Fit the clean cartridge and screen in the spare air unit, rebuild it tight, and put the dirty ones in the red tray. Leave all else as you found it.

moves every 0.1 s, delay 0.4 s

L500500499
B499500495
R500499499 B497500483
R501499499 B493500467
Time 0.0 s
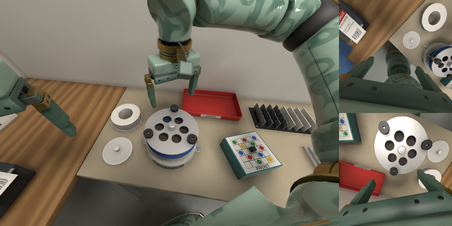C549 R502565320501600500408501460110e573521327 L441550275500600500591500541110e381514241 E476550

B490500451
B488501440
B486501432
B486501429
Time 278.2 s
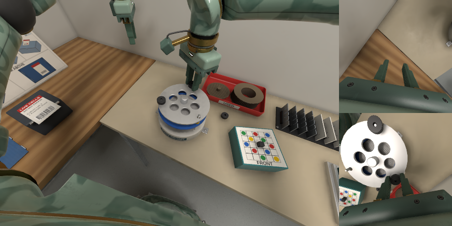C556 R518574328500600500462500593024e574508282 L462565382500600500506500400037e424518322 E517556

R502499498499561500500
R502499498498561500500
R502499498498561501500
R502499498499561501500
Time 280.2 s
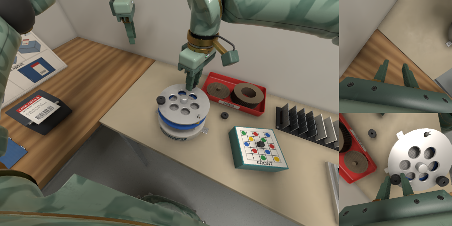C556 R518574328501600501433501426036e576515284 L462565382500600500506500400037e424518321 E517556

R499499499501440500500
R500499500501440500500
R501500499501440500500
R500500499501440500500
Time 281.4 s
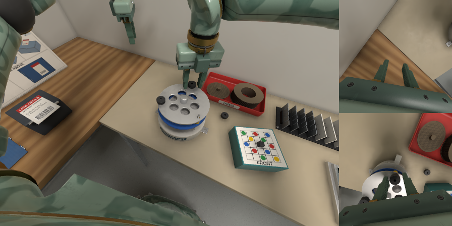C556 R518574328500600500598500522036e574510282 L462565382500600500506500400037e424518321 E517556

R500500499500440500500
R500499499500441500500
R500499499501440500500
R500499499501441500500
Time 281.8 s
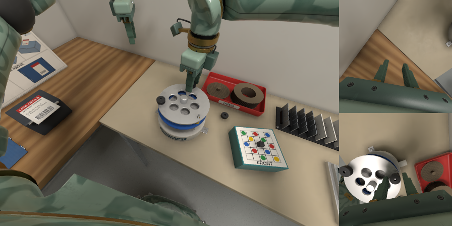C556 R518574328500600500556500583036e574509282 L462565382500600500506500400037e424518321 E517556

R500499499501441500500
R500499500500441500500
R500500500500440500500
R500500499501440500500
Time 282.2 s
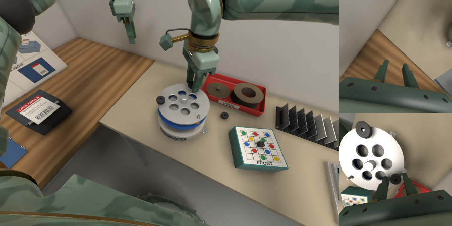C556 R518574327500600500460500592036e574508282 L462565382500600500506500400037e424518321 E517556

R500499499501445500500
R500499499501466499500
R499500500500487499500
hold
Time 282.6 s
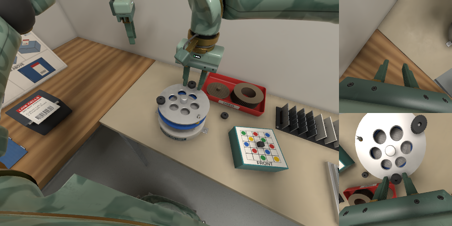C556 R518574328500600500404500529036e573508282 L462565382500600500506500400037e424518321 E517556

R500499499
R501499499500505500473
R500499499500525500500
R500500499500546500500
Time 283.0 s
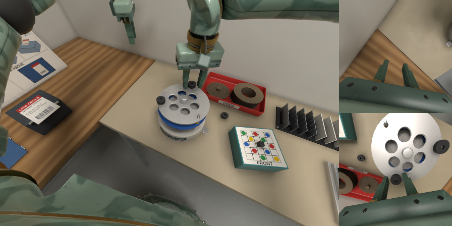C556 R518574328500600500401500487036e573507282 L462565382500600500506500400037e424518321 E517556

R501500500500557500500
R501500500500560500500
R502500500500560500500
R502500500499560500500
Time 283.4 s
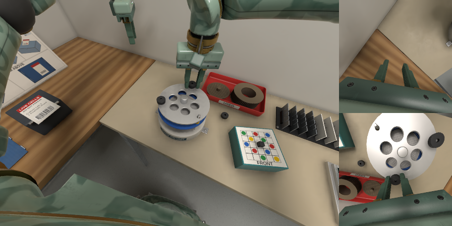C556 R518574327500600500401500511024e573508282 L462565382500600500506500400037e424518322 E517556

R502500500499560500500
R502500499499560500500
R502500499499560500500
R502500499499561500500
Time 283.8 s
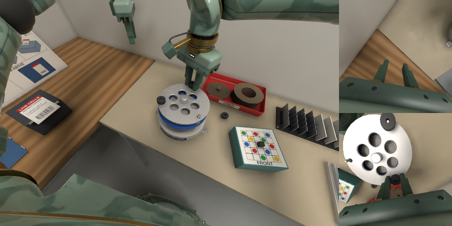C556 R518574328500600501444500583024e574508282 L462565382500600500506500400037e424518321 E517556

R502500499499560500500
R502500498499561500500
R502500498499560500500
R502500498498560501500
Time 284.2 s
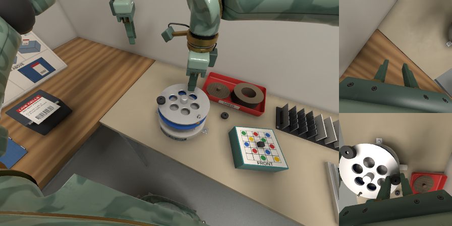C556 R518574328500600501527499596024e574509282 L462565382500600500506500400037e424518321 E517556

R502500498498560501500
R502500498498560501500
R502500498499560501500
R501500498499559501500
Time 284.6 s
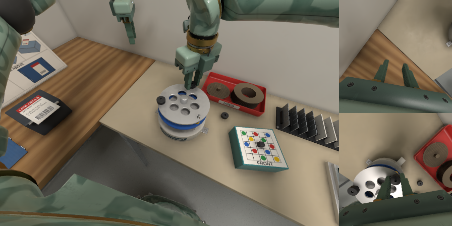C556 R518574328501600501592499540024e574509282 L462565382500600500506500400037e424518321 E517556

R501500498499560501500
R501500498499560501500
R501500498499560501500
R501500498499560501500
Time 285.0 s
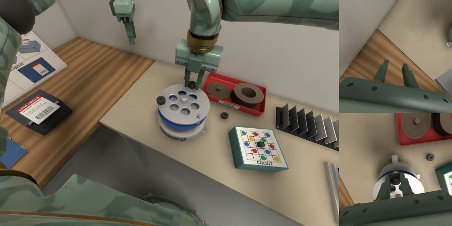C556 R518574328500600501589500455024e574511282 L462565382500600500506500400037e424518321 E517556

R501500498499560501500
R501500499499560500500
R501500499499560500500
R501500499499555500500
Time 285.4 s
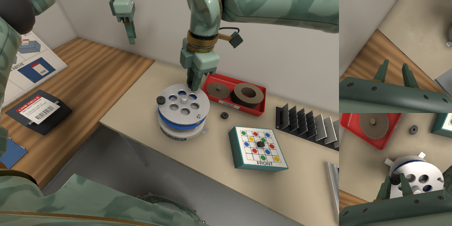C556 R518574328500600501534501406024e575512283 L462565382500600500506500400037e424518321 E517556

R501500499499536501500
R501500499499514501500
hold
R501500499499500500500
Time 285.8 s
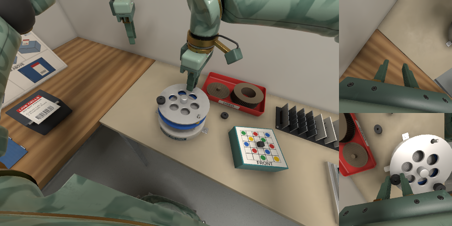C556 R518574328500600501449501414024e575514283 L462565382500600500506500400037e424518322 E517556

hold
R501500499499500500513
hold
hold
R500499499
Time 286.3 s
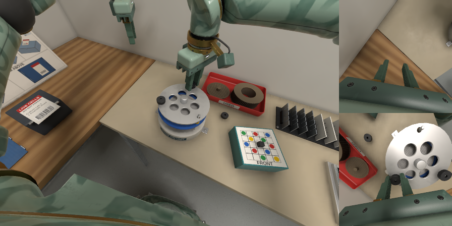C556 R518574328500600501424501434024e576515284 L462565382500600500506500400037e424518322 E517556

R500497499500499500500
R501487498500494500500
R504477497500486500500
R510478496500472500500
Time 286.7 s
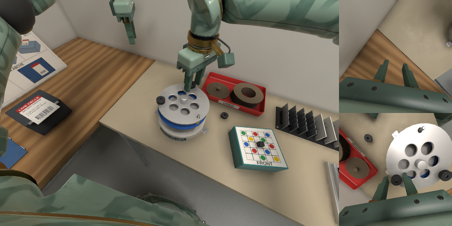C556 R518574328500600500424500435037e576515283 L462565382500600500506500400037e424518321 E517556

R515487494500458500500
R518497493501450500500
R519502493501447500500
R519505493500446500500
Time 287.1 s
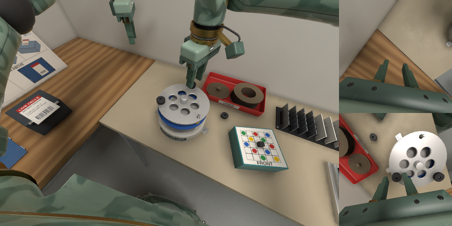C556 R520568327500600500435500424037e576511282 L462565382500600500506500400037e424518321 E517556

R519507493500445499500
R519508493501445499500
R519508493501446500500
R519508492500446500500
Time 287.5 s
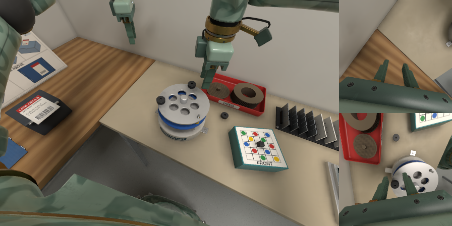C556 R527567324500600500502500400037e583508279 L462565382500600500506500400037e424518322 E517556

R518508493500446500500
R519509493501446500500
R519510493501445500500
R519513492500446499500
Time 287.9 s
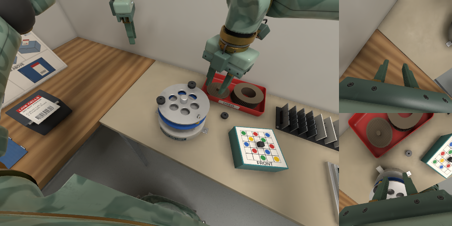C556 R536571321500600500574500433037e590508276 L462565382500600500506500400037e424518322 E517556

R519517493500445499500
R518526493501448500500
R516534494501453500500
R511534496500470500500
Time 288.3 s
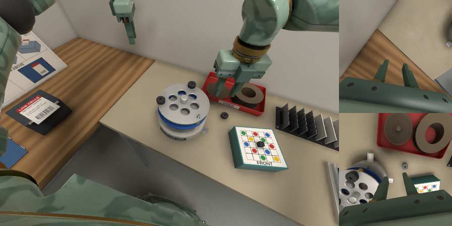C556 R544575319500600500600500506037e597509272 L462565382500600500506500400037e424518322 E517556

R505529498500486500500
R501517499500495500500
hold
hold
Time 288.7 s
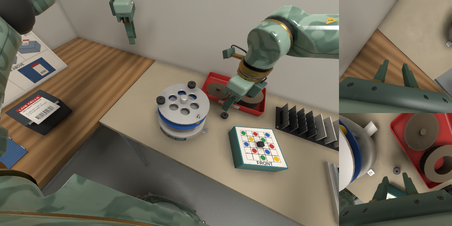C556 R550586316500600500575500566037e603514269 L462565382500600500506500400037e424518322 E517556

hold
R500510500
R500519500
R501520500
R500515500
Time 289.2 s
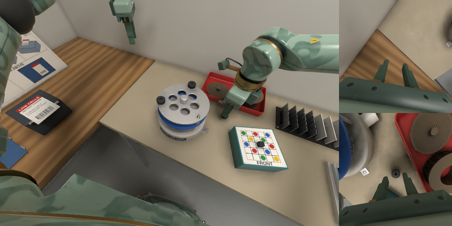C556 R551594316500600500566500575037e604518270 L462565382500600500506500400037e424518322 E517556

R500508500
hold
hold
R500499499501500500472
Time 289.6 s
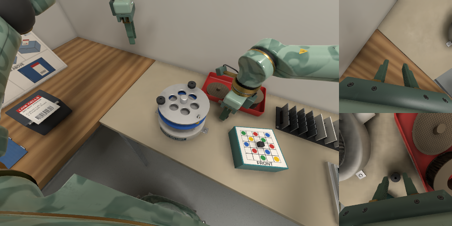C556 R552600316500600500566500575037e603521271 L462565382500600500506500400037e424518321 E517556

hold
hold
hold
hold
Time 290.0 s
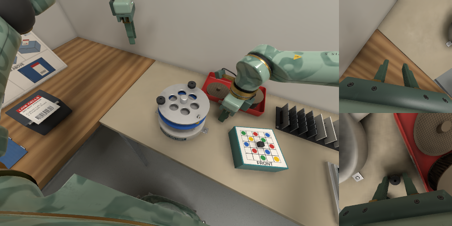C556 R552602316500600500566500575037e603523271 L462565382500600500506500400037e424518321 E517556

hold
R499485499500499500500
R497469498500495500500
R492457495500482499500
R487455492500469499500
R483461490500459500500
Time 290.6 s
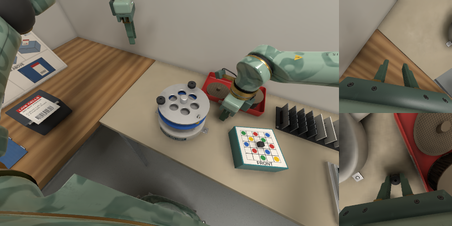C556 R552602316500600501566500575024e604523271 L462565382500600500506500400037e424518321 E517556

R480468488499452500500
R479476488500449500500
R479481488500449500500
R480485488500449500500
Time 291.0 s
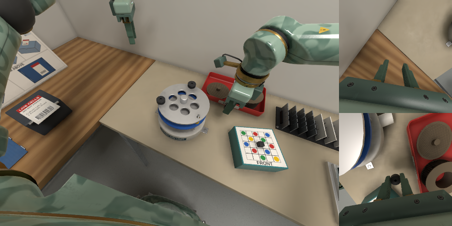C556 R549586314500600501545499589024e602513269 L462565382500600500506500400037e424518322 E517556

R480487489500450500500e487487502
R480488488500450500500
R479489488500449500500
R479489488500449500500
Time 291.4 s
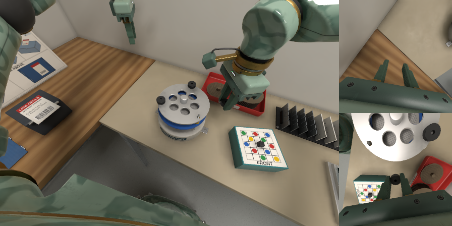C556 R541576310500600501484499599024e598505269 L462565382500600500506500400037e424518322 E517556

R480488488500449500500
R480489488500449500500
R480489489501451500500
R484491491500460500500
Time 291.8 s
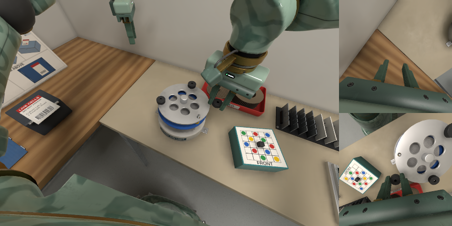C556 R531570305500600500415500553024e593501270 L462565382500600500506500400037e424518322 E517556

R488493493500470500500
R494496496500484500500
R498498498
hold
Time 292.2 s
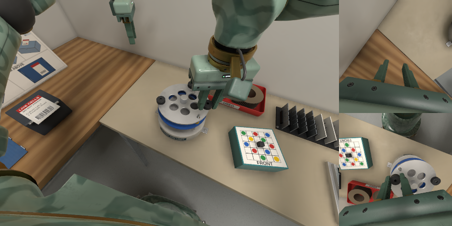C556 R523565300500600500402500482024e588498271 L462565382500600500506500400037e424518322 E517556

hold
R500510499500497500500
R501519499500494500500
R501519499
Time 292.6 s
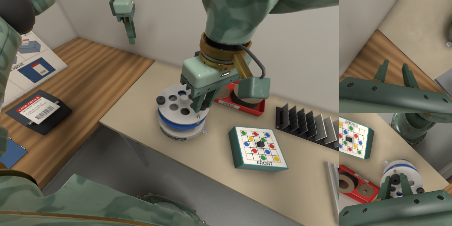C556 R520563299500600500410500456024e585496272 L462565382500600500506500400037e424518322 E517556

R500513499
R500510499
R500508500
R500505500
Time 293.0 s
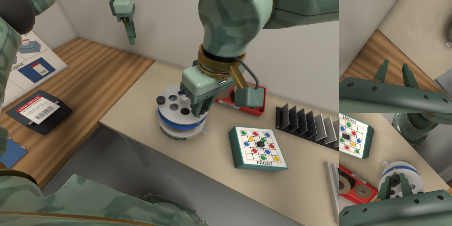C556 R520569298500600500413500451024e586499273 L462565382500600500506500400037e424518321 E517556

hold
hold
hold
hold
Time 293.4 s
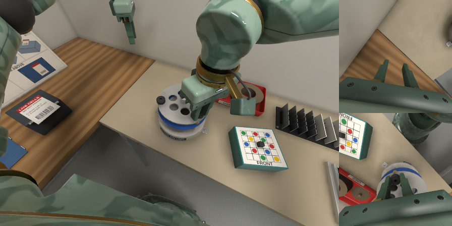C556 R520573298500600500413500451024e586501274 L462565382500600500506500400037e424518322 E517556

R500500500500524500500
R500501500500548500500
R500501500500559500500
R500501500500559500500e499499500
R500501500500559500500
R500501500500560500500
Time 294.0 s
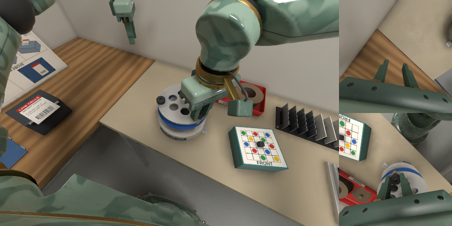C556 R520573298500600500411500454023e586502274 L462565382500600500506500400037e424518322 E517556

R500501500500560501500
R500501500500560501500
R500501500500559500500
R500501500500560500500
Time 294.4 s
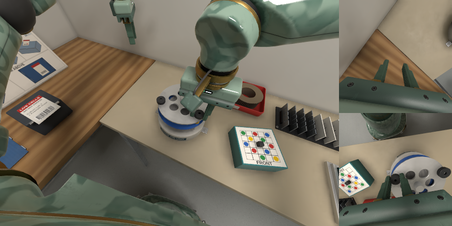C556 R520574299500600500411500546023e586502275 L462565382500600500506500400037e424518322 E517556

R500501500500560501500
R500501499500559501500
R500501499499560500500
R500501499499559500500
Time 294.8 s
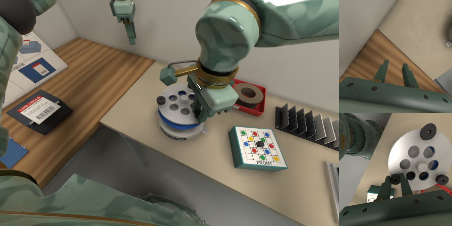C556 R520574299501600500479500598023e586503275 L462565382500600500506500400037e424518322 E517556

R500501499499559500500
R500501499499560500500
R500501499499559501500
R500501499499560501500
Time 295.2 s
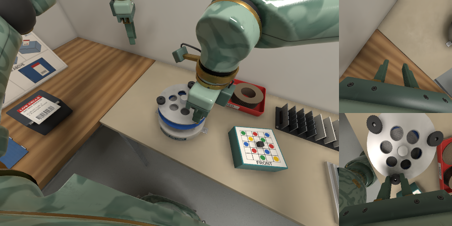C556 R520574299500600500562500578023e587505276 L462565382500600500506500400037e424518322 E517556

R500501499499559501500
R500501499499560501500
R500501499499560501500
R500501499499560501500
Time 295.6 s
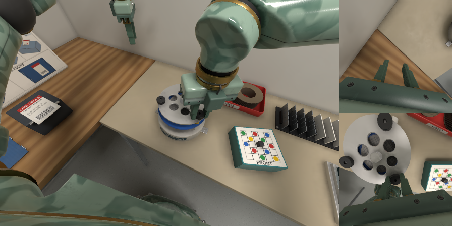C556 R520574299500600501600500503023e587506276 L462565382500600500506500400037e424518322 E517556

R500501499499560501500
R500501499500559501500
R500501499500560500500
R500501499499551500514
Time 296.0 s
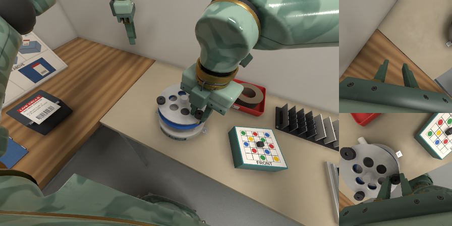C556 R520574299501600500566500425023e588509277 L462565382500600500506500400037e424518322 E517556

R500501499500510500500
R500501499500467500500
R500500499500445500500
R500499499500440500500
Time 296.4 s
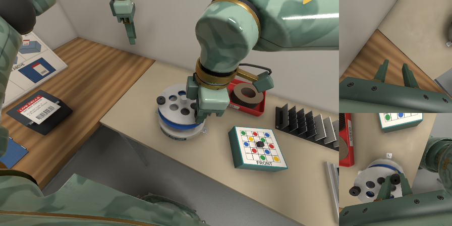C556 R520574299500600500495500400023e588512278 L462565382500600500506500400037e424518322 E517556

R500499500500441501500
R500499500500441500500
R500499500501441500500
R500499499501440500500
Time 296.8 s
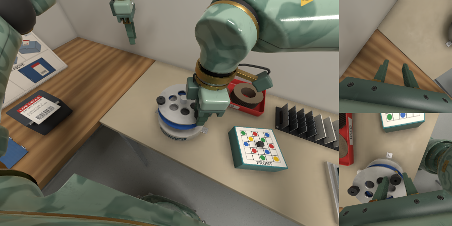C556 R520574298501600500499500400037e588511278 L462565382500600500506500400037e424518322 E517556

R500500499500440500500
R500500499500441500500
R500499499500441500500
R500499499501440501500
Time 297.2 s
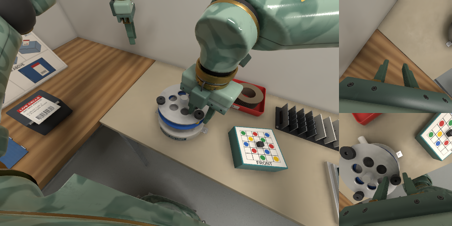C556 R520574299500600500576500435037e588509277 L462565382500600500506500400037e424518322 E517556

R500499500501441501500
R500499500501440500500
R500499499500441500500
R499500499500441500500
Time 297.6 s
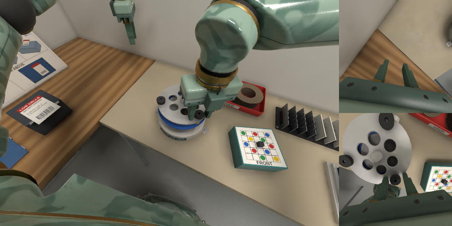C556 R520574298501600500596500528037e587507276 L462565382500600500506500400037e424518322 E517556

R500500500501441500500
R500499500501441500500
R500499499500441500500
R500499499500441500500
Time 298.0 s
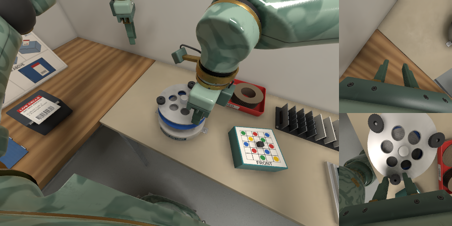C556 R520574298500600500540500591037e587505276 L462565382500600500506500400037e424518322 E517556

R500499499500441500500
R500499499501440500500e497494498
R500500500501440500500
R500500499500441500500
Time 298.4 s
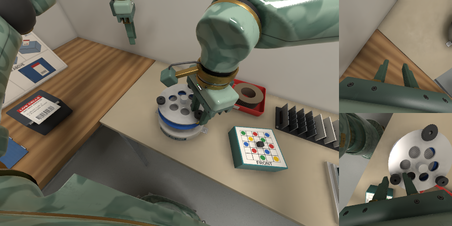C556 R520574299500600500466500594037e587504275 L462565382500600500506500400037e424518322 E517556

R500499499500441500500
R500499499501449500472
R500500500500489500500
R500500500500533500500
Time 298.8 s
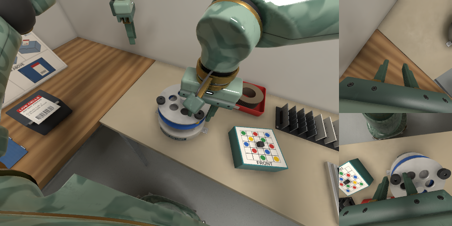C556 R520574298500600500403500523037e586502274 L462565382500600500506500400037e424518322 E517556

R500500500500555500500
R500500500499560500500
R500500500499560500500
R500500500499560500500
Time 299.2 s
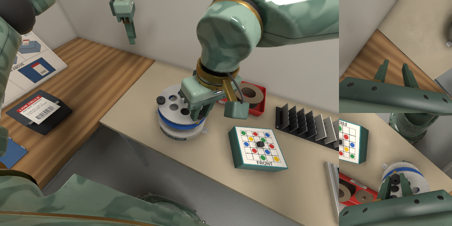C556 R520574298500600500406500465023e586502274 L462565382500600500506500400037e424518322 E517556

R500500500499560500500
R500500500499560500500
R500500500499559500500
R500500499499559500500
